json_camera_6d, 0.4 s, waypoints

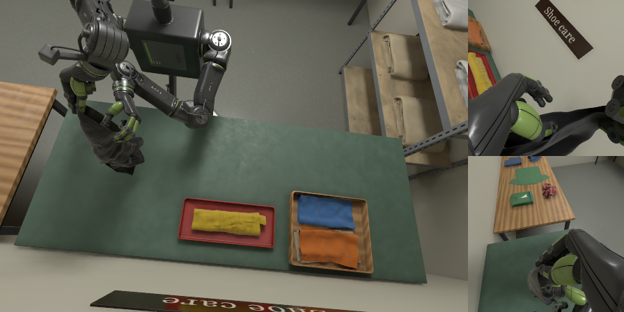R -404 -123 582, -27 79 56, -83 -48 28, 0, tips 15 43 124, 25 50 125, 6 48 126, -10 43 56, -22 42 51. L -361 -65 654, -47 83 -29, -88 -47 8, 31, tips 15 -24 124, 24 -70 125, 6 -70 125, -10 -40 66, -21 -39 60. Base. Camera 1005, 8 -33 -94
{"right": {"position": [-0.404, -0.123, 0.582], "rotation": [-0.488, 0.388, -0.781, -0.830, -0.483, 0.279], "gripper": 0.000, "thumb": [0.015, 0.043, 0.124], "index": [0.025, 0.050, 0.125], "middle": [0.006, 0.048, 0.126], "ring": [-0.010, 0.043, 0.056], "little": [-0.022, 0.042, 0.051]}, "left": {"position": [-0.361, -0.065, 0.654], "rotation": [0.068, -0.295, -0.953, -0.880, -0.468, 0.082], "gripper": 0.031, "thumb": [0.015, -0.024, 0.124], "index": [0.024, -0.070, 0.125], "middle": [0.006, -0.070, 0.125], "ring": [-0.010, -0.040, 0.066], "little": [-0.021, -0.039, 0.060]}, "base": [0.000, 0.000, 0.000]}

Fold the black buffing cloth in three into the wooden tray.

{"right": {"position": [-0.403, -0.123, 0.582], "rotation": [-0.489, 0.387, -0.782, -0.829, -0.485, 0.278], "gripper": 0.000, "thumb": [0.020, 0.083, 0.100], "index": [0.017, 0.030, 0.115], "middle": [0.003, 0.028, 0.112], "ring": [-0.010, 0.043, 0.056], "little": [-0.021, 0.041, 0.051]}, "left": {"position": [-0.357, -0.056, 0.685], "rotation": [0.067, -0.294, -0.954, -0.880, -0.468, 0.082], "gripper": 0.031, "thumb": [0.015, -0.023, 0.124], "index": [0.023, -0.070, 0.125], "middle": [0.006, -0.070, 0.125], "ring": [-0.010, -0.040, 0.066], "little": [-0.021, -0.039, 0.060]}, "base": [0.000, 0.000, 0.000]}
